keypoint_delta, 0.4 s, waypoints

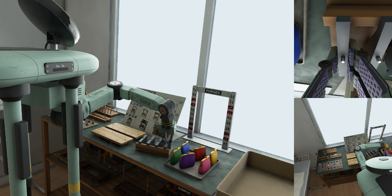R 147 524 1156, 12 94 32, -94 0 34, 13. Base. Camera 1354, 1 23 97, 100 -6 0

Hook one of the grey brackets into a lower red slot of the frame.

R508449504488499503513499494
